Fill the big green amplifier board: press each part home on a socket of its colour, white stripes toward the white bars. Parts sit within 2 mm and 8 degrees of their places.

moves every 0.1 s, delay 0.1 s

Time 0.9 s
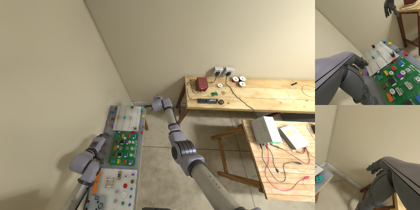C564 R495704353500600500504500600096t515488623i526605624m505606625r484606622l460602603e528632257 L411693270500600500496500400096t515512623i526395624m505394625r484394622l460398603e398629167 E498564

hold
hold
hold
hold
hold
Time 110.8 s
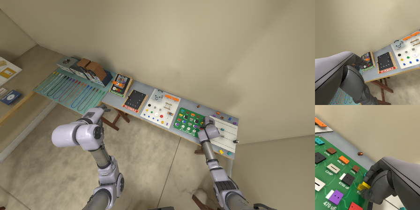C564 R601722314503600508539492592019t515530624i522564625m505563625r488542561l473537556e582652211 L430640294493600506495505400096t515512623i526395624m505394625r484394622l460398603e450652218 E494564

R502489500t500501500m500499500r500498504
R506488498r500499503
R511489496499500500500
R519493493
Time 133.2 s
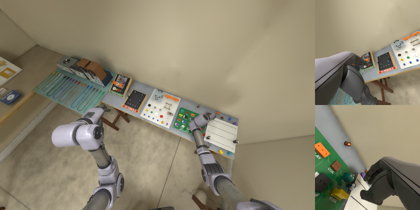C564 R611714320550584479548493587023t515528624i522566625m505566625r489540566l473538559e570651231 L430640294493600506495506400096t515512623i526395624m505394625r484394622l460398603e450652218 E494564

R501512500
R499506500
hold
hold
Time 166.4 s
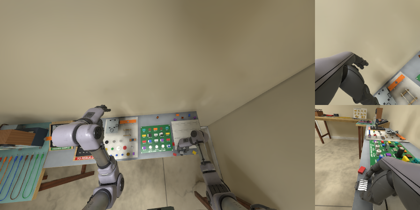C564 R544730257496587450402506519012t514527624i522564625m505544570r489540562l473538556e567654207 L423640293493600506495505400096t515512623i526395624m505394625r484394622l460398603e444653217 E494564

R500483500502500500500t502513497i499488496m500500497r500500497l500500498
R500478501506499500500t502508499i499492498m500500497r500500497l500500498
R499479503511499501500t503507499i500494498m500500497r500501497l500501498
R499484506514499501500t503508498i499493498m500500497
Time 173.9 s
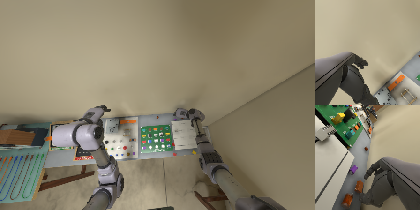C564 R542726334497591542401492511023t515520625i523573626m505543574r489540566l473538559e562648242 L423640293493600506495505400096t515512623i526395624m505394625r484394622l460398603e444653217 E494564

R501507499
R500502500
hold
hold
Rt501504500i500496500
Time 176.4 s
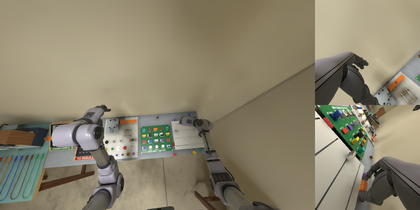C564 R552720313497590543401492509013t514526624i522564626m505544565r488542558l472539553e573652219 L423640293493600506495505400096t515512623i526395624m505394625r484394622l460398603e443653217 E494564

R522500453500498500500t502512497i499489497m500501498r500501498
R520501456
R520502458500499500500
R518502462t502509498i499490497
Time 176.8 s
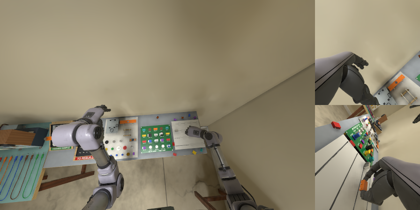C564 R562720293496590543401492507013t514527624i522564626m505545563r488543556l472540551e586648200 L423640293493600506495505400096t515512623i526395624m505394625r484394622l460398603e443653217 E494564

R515503468500499500500t502506499i499493498
R511505476t502504499i499494498m500499502r500499501l500500501
R508507484500499500500t502505499m500499503r500499502l500499502
R505509491
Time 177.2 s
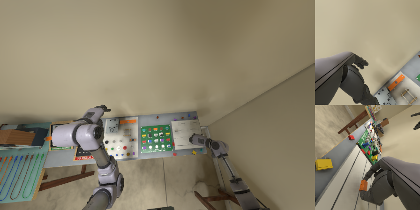C564 R568722280496590543400493506014t514526624i522564626m505545564r488542557l472540552e596642190 L423640293493600506495505400096t515512623i526395624m505394625r484394622l460398603e443653217 E494564

R501512496i499495499m500500502r500499502
R500510499
hold
hold
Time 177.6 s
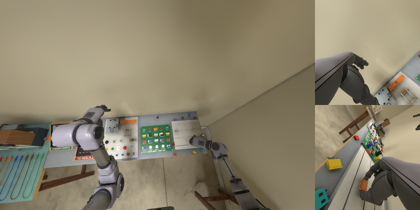C564 R569726278495590543400492505014t515526624i522565626m505544566r488541559l473539553e596642190 L423640293493600506495505400096t515512623i526395624m505394625r484394622l460398603e444653217 E494564

R500500500
hold
Rt501503499i500497499
Rt500499500i500499500
Ri500501500
hold
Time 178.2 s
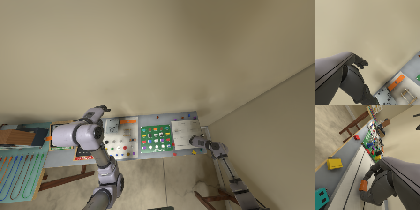C564 R569726278495590543400493505015t515525624i522565626m505544566r488541559l473539553e595642190 L423640293493600506495505400096t515512623i526395624m505394625r484394622l460398603e444653217 E494564

Rt500499500i500501500
Ri500501500
Rt500495500i500505500
Rt500495500i500507500m500499504r500499503l500499503
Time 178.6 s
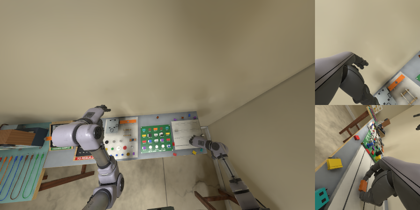C564 R569726278495590543400493505017t515524624i522567626m505544566r488541559l473539553e595642190 L423640293493600506495505400096t515512623i526395624m505394625r484394622l460398603e444653217 E494564

Rt500497500m500499505r500499505l500499504
Rm500500506r500499505l500499505
Rm500500504r500500504
Rl500500502
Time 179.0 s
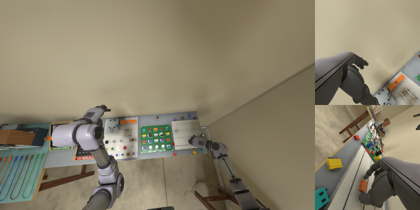C564 R569726278495590543400493505024t515520624i523573626m505544573r489540565l473538558e595642190 L423640293493600506495505400096t515512623i526395624m505394625r484394622l460398603e444653217 E494564

R500497500i500499499
R500491500499500500500
R500489501495500500500
R500491502490500500500
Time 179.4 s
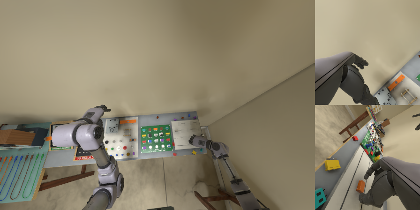C564 R569723278496591541400493505023t515520624i523572625m505543574r489540566l473538559e596641189 L423640293493600506495505400096t515512623i526395624m505394625r484394622l460398603e444653217 E494564

R500494504486500499500
R501496504483500499500
R501497504482500499500
R501498504481500499500
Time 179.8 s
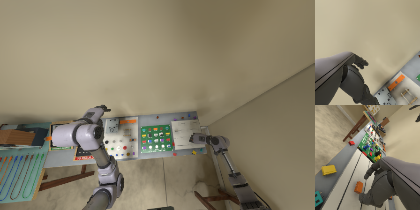C564 R569721279497598520400495507023t515520624i523572625m505543574r489540566l473538559e596643195 L423640293493600506495505400096t515512623i526395624m505394625r484394622l460398603e444653217 E494564

R501499504481500499500
R502499504482500499500
R502499504482500498500
R501500504482500498500
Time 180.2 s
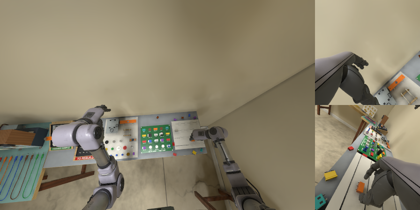C564 R570721279499599489400500508023t515520624i523572625m505543574r489540566l473538559e590647210 L424640293493600506495505400096t515512623i526395624m505394625r484394622l460398603e444653217 E494564

R501501505482500499500
R501501504482500499500
R501500504481500498500
R501501504482500499500
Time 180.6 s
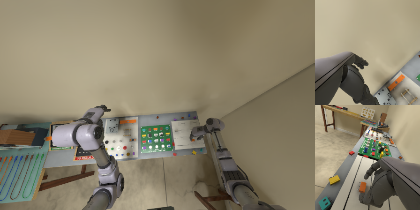C564 R571721280501594465400503507023t515520624i523572625m505543574r489540566l473538559e585648222 L423640293493600506495506400096t515512623i526395624m505394625r484394622l460398603e444653217 E494564

R501501504484500499500
R500501503486500499500
R500502501490499499500
hold
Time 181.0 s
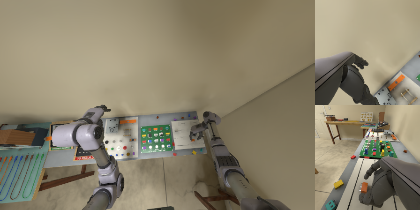C564 R571721280502582443400506506023t515520624i523572625m505543574r489540566l473538559e578646240 L423640293493600506495506400096t515512623i526395624m505394625r484394622l460398603e444653217 E494564

R500500500
hold
hold
R497501500500501500500
R494504500
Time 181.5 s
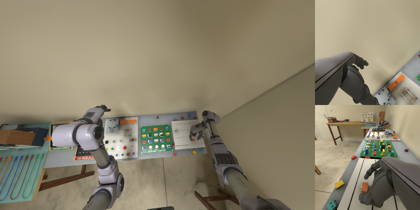C564 R571721280503582443400507505023t515520624i523572625m505543574r489540566l473538559e577646240 L423640293493600506495505400096t515512623i526395624m505394625r484394622l460398603e444653217 E494564

R495509500500501500500
R498513501
R500513500
R499510501
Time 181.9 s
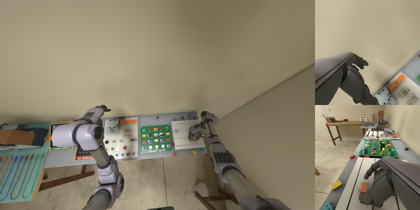C564 R569725280502582442400507507023t515520624i523572625m505543574r489540566l473538559e575645244 L423640293493600506495505400096t515512623i526395624m505394625r484394622l460398603e444653217 E494564

R499506500
hold
hold
Rt499502500
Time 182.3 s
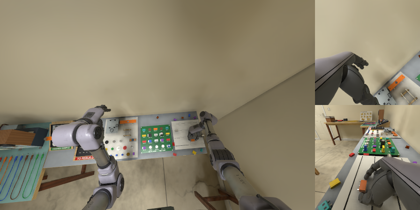C564 R569727281502582443400507507023t516520624i523572625m505543574r489540566l473538559e574645245 L423640293493600506495505400096t515512623i526395624m505394625r484394622l460398603e444653217 E494564

Rt499505500i499496500
hold
R500501499500500500500t499505500
Rt499505500i500497501
Rt499505500i500497501
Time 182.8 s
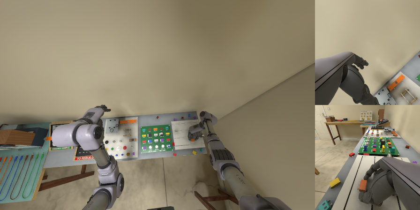C564 R569727281502582443401507507018t516523625i522568625m505543574r489540566l473538559e574645245 L423640293493600506495505400096t515512623i526395624m505394625r484394622l460398603e444653217 E494564

Rt499506499i500495500
Rt499507499i500493499
Rt499502499i500497499
Rt499507498i499494498
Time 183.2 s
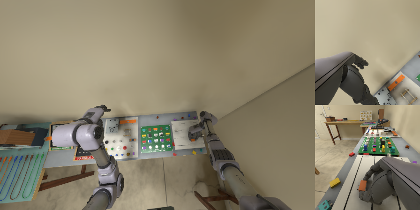C564 R569727281502582443401508507014t516525625i522564626m505543574r489540566l473538559e574645245 L423640293493600506495505400096t515512623i526395624m505394625r484394622l460398603e444653217 E494564

Rt499513497i499489497m500500497r500500497l500500498
Rt500517496i499486496
R500499499m500500497r500500497l500500497
R499494499i499487495m500500497r500500497
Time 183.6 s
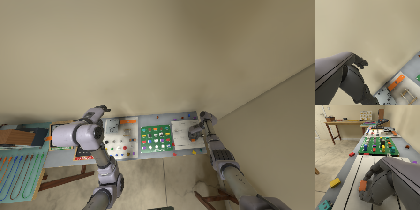C564 R569727281502582443401508507013t516525624i522563626m505543571r489540563l473538558e574645245 L423640293493600506495505400096t515512623i526395624m505394625r484394622l460398603e444653217 E494564

R500488499501500500500t502514497i499488496m500500497l500500498
R499485500506500500500t503509498i499493497m500500497r500500497l500500498
R497485499510500501500t503508499i499493498m500500497r500501497l500500498
R494488497513500502500t503510498i499491497m500500497l500501498
